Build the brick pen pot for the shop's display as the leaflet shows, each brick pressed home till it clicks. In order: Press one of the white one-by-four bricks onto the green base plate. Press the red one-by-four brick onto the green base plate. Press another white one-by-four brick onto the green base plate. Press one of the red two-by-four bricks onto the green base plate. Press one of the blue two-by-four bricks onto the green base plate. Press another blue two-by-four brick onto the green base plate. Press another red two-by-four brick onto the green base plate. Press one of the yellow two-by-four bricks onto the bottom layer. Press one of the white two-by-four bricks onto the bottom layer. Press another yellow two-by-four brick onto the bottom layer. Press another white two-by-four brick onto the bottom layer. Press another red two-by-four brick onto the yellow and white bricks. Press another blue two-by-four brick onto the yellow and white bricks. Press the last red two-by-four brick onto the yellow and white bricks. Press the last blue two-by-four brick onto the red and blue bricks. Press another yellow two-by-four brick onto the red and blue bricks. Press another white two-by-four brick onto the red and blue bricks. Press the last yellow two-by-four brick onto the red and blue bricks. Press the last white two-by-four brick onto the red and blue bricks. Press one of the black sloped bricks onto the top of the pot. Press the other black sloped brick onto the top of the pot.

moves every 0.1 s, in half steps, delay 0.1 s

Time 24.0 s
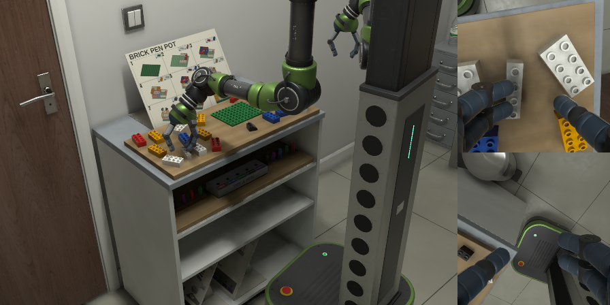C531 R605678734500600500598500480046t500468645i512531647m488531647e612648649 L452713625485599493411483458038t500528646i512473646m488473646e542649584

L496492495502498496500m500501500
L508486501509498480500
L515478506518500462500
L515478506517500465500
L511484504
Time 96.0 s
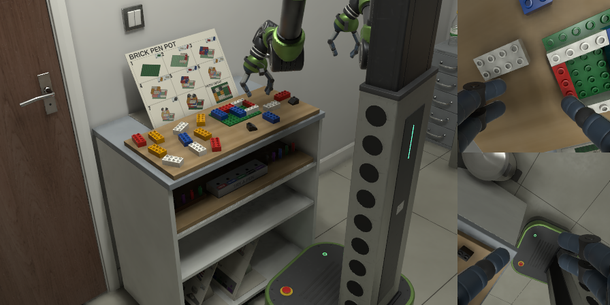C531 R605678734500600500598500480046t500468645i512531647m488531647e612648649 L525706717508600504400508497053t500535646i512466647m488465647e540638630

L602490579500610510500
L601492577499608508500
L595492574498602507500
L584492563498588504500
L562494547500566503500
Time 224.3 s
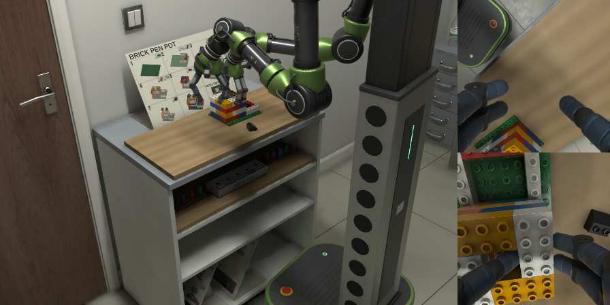C531 R497703692502600491564492423030t500479643i512526646m488525646e593647670 L478677640500600500401500511049t500534645i512468646m488468646e549649576

R503484497511500494500t500491501i500508500m500508500
R503470497t500486502i500508500m500509500
R506456492504504499500
R525456464502518506500m500503500
R547470432503532513500i500502501m500501500
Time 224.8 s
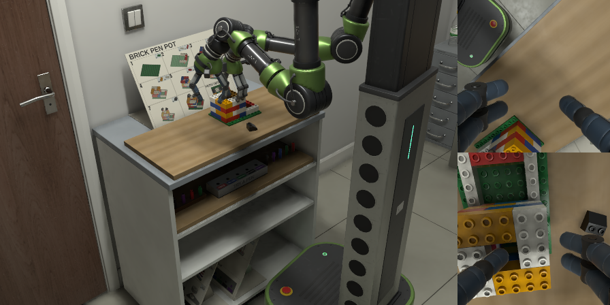C531 R498697690503600495561494421052t500465645i512534646m488534646e593647670 L479677640500600500401500511049t500534645i512468646m488468646e549649575

R568498407503546519500
R575526396502550522500
R567546408503546519500
R551554429502536514500
R531540456500522510500
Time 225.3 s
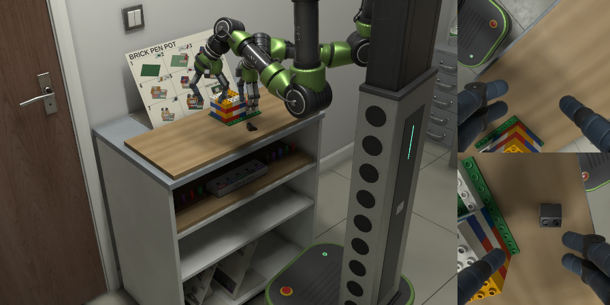C531 R510701673490599498536502407053t500464645i512535647m488534646e608649667 L479677640500600500401500511049t500534645i512468646m488468646e549649575

R516524479
hold
hold
hold
hold
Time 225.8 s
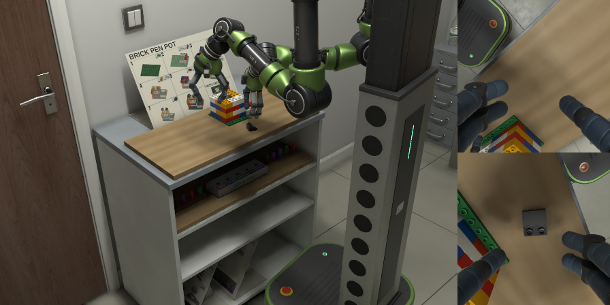C531 R512704670487599499531503405053t500464645i512535647m488534646e610649667 L479677640500600500401500511049t500534645i512468646m488468646e549649576

hold
R503532500t500504501i500496500m500496500
R504564499i500495500m500495500
R506580501t500505500i500495500
R504572499t500505500i500495500m500495500
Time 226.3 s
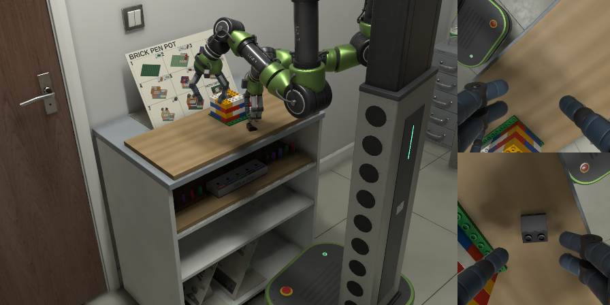C531 R512712670488599499531503405046t500468646i512531647m488531647e610649667 L479677640500600500401500511049t500534645i512468646m488468646e549649576

R503548500t500505500i500494500m500495500
Rt500505500i500494500m500495500
R502510499t500505500i500494500m500495500
Rt500505500i500494500m500495500
Rt500505500i500494500m500495500
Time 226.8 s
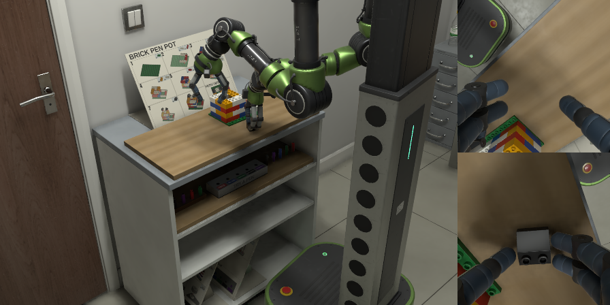C531 R513718670488599499531503405031t500475646i512523647m488524646e609649667 L479677640500600500401500511049t500534645i512468646m488468646e549649575

R502496499t500505500i500494500m500495500
R503476500t500506498i500495498m500496499
R503458500t500518493i500486495m500487496
R503458500t500529485i500477490m500478491
Rt500532483i500473488m500475489
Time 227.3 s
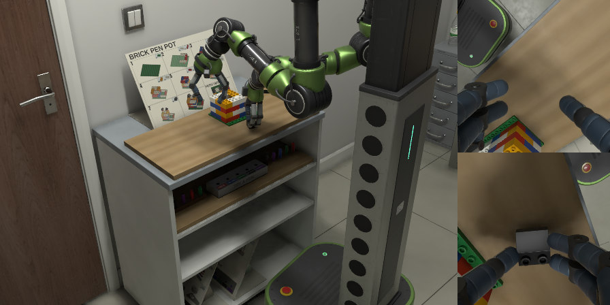C531 R512713670487599499531503405026t500479645i512521647m488522647e610649667 L479677640500600500401500511049t500534645i512468646m488468646e549649576

Ri500472488m500473488
Rt500529486
R502498499i500478490m500470487
Rt500527487i500477490
R500494500
R498470507499498498500
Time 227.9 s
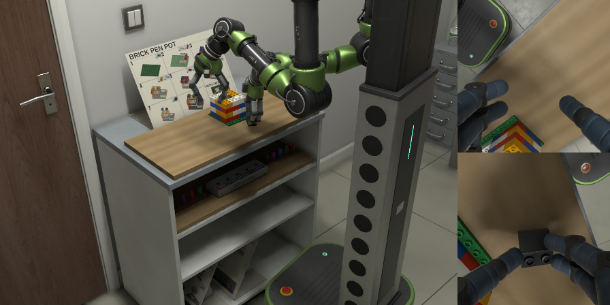C531 R513712670488599499531503405022t500482643i512518646m488523647e610649667 L479677640500600500401500511049t500534645i512468646m488468646e549649576

R490442519499494496500
R474420547496486493500
R457408577495476488500
R444412604494468484500
R434422620493464482500
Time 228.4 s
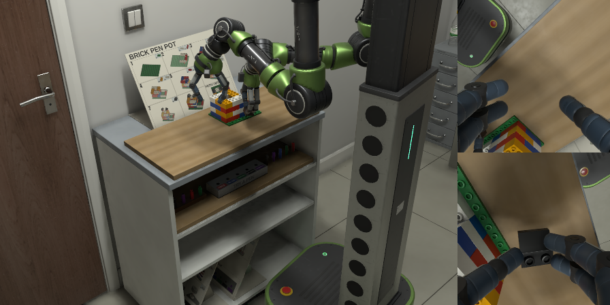C531 R508700678492600496539499408022t500482643i512518646m488523647e604649667 L479677640500600500401500511049t500534645i512468646m488468646e549649576

R430434631490460482500t500526488m500469486
R428446633489460481500
R438468619490464485500
R448492597493470488500
R470504564495480494500
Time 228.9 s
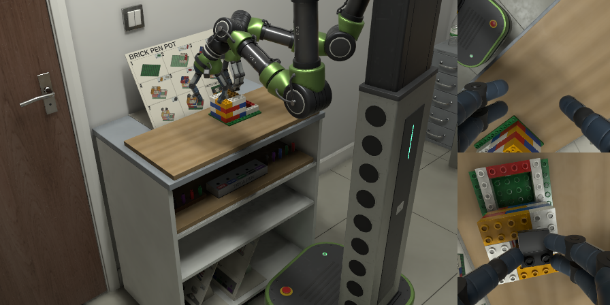C531 R495689702507599489560487421022t500482643i512518646m488523647e583644675 L479677640500600500401500511049t500534645i512468646m488468646e549649575

R486504533
hold
hold
hold
hold
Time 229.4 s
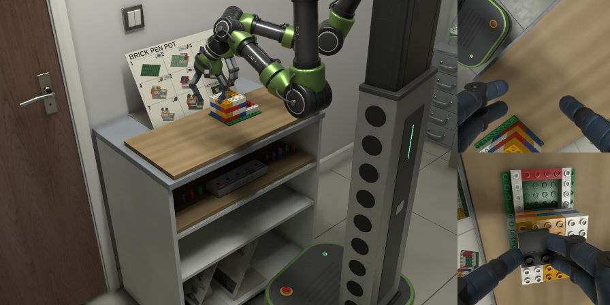C531 R492690708510599487565484426022t500482643i512518646m488523647e580642677 L479677640500600500401500511049t500534645i512468646m488468646e549649575

R500512500
R500526500499500498500
R501532502
R503530500
R503524500t500525489i500476489m500469485
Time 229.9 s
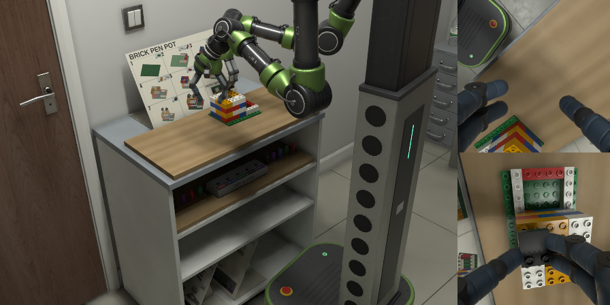C531 R491694708511599487565483426022t500482643i512518646m488523647e580642678 L479677640500600500401500511049t500534645i512468646m488468646e549649575

R502518499
R502510499
hold
hold
hold
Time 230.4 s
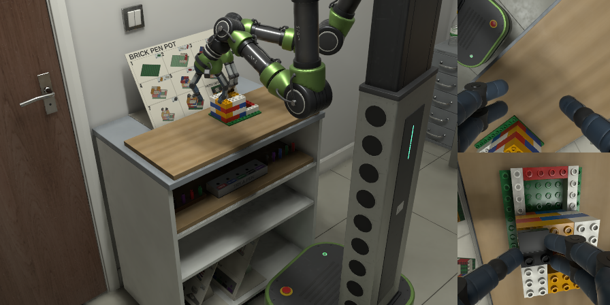C531 R491696708511599487565483426022t500482643i512518646m488523647e579642678 L479677640500600500401500511049t500534645i512468646m488468646e549649575

R503500500
R503496500
R503496500501502502500
R503500500
R503504500
R504508499
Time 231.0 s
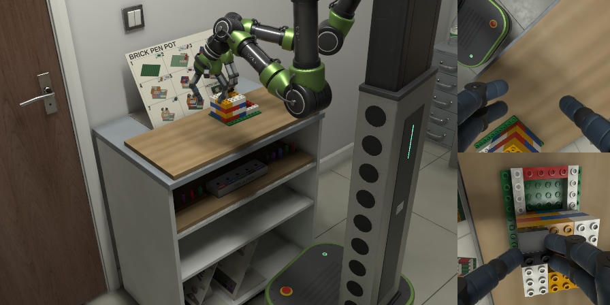C531 R491695708510599487564484425019t500483643i512519647m488519645e580642678 L479677640500600500401500511049t500534645i512468646m488468646e549649575

R506512501t500527486m500478492
hold
hold
Rt500524489i500473488m500475490
Rt500521490i500472486m500473488
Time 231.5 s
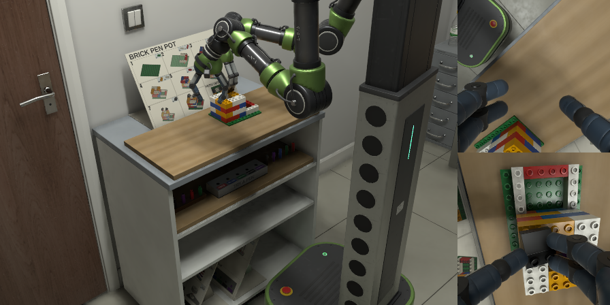C531 R491695708510599487564484425017t500487641i512521648m488521646e579642678 L479677640500600500401500511049t500534645i512468646m488468646e549649576

hold
R506508501499500498500
R504488505491504495500
R500466510481506490500
R499462511482506491500t500520492i500471486
R498470507488504495500
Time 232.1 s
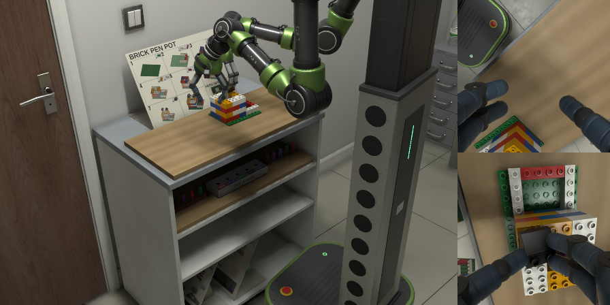C531 R491693709513597481562477425018t500486641i512521648m488521646e576641680 L479677640500600500401500511049t500534645i512468646m488468646e549649575

hold
hold
hold
R503498500
hold
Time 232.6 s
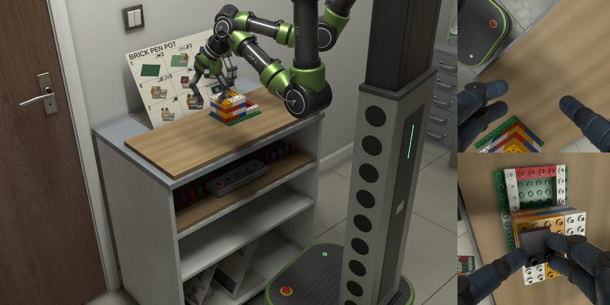C531 R491691709514596477561473425018t500485642i512520647m488521646e575640681 L479677640500600500401500511049t500534645i512468646m488468646e549649575

hold
R503510500485496504500
R504520502472494507500
R504526502472494507500
R504526502
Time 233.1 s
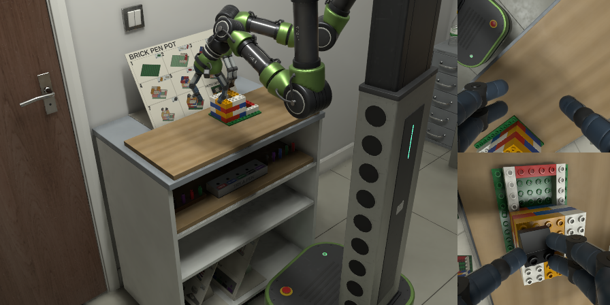C531 R491693709513594470563469429019t500485642i512520647m488521646e576640683 L479677640500600500401500511049t500534645i512468646m488468646e549649575

R503522500
R503518497497500503500
R503512497
hold
hold
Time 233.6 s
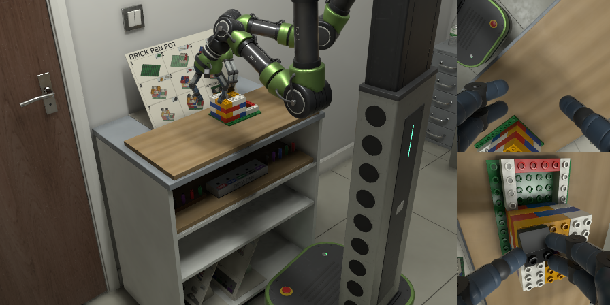C531 R491696709511593464564466431019t500484643i512520647m488521646e576639684 L479677640500600500401500511049t500534645i512468646m488468646e549649575

hold
hold
R503500497
R503496497t500522490m500472487
hold
R503498497
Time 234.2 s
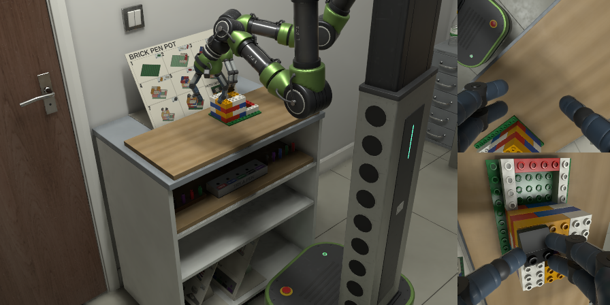C531 R491696709511593464564466431019t500484643i512520647m488521646e576640683 L479677640500600500401500511049t500534645i512468646m488468646e549649575

R503502497
R503506497
hold
hold
hold
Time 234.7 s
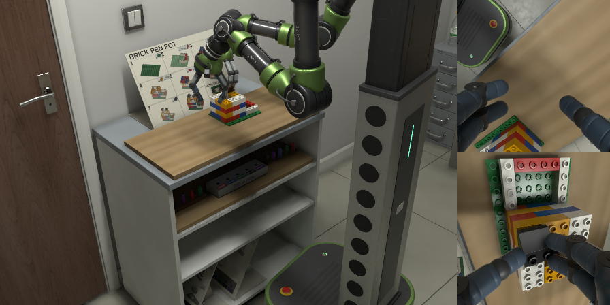C531 R491696709511593464564466431019t500484643i512520647m488521646e576640683 L479677640500600500401500511049t500534645i512468646m488468646e549649575

R504512499503500497500
R506518498505498493500
R506524498509498490500
R506528498511496488500
R509532498t500525487i500474488m500475490
R509536498
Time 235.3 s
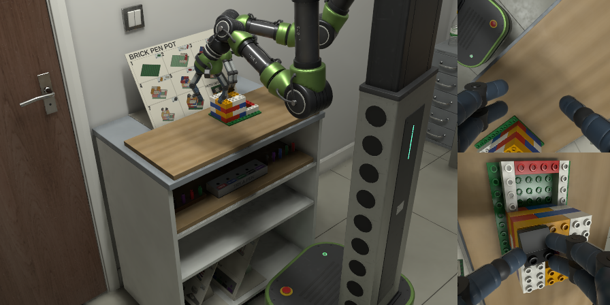C531 R491696709516593468564466431019t500485642i512520647m488521645e573638684 L479677640500600500401500511049t500534645i512468646m488468646e549649575

R512536498
R512536498503500497500
hold
hold
Rt500520490
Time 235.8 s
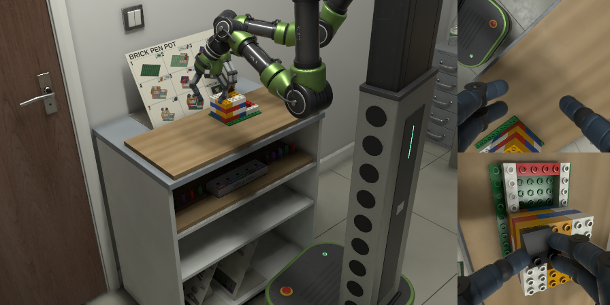C531 R491697710517593468563465431018t500488640i512522648m488524645e572638684 L479677640500600501401500511049t500534645i512468646m488468646e549649575

hold
R512530495503500500500
R512518495498502507500
R510504497495502512500
R510502497495502512500
R509502495496502508500
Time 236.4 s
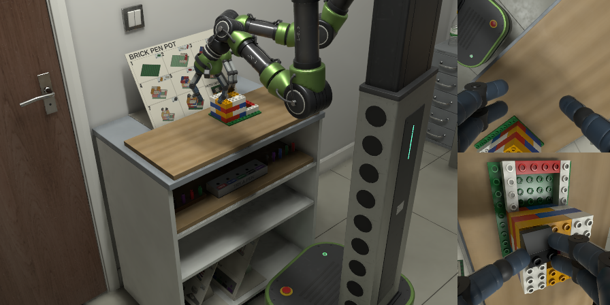C531 R491696710513593465564465431018t500488640i512522648m488524646e575639684 L479677640500600500401500511049t500534645i512468646m488468646e549649576

R507502496
hold
hold
hold
R504520499504498489500
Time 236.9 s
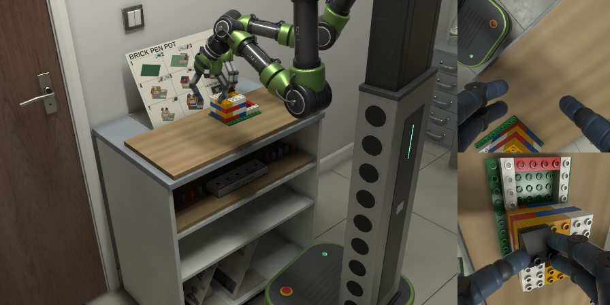C531 R491696709511593465564466431017t500488640i512522648m488523646e576640683 L479677640500600500401500511049t500534645i512468646m488468646e549649575

R504534499506496479500
R506534498506496479500
hold
hold
R512528498502498496500
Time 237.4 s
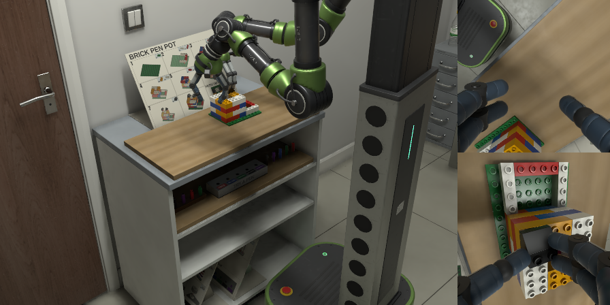C531 R491698709519592467562462431017t500489640i512522648m488524646e571637684 L479677640500600501401500511049t500534645i512468646m488468646e549648575

hold
hold
hold
R512528498496498501500
R512530498488500502500
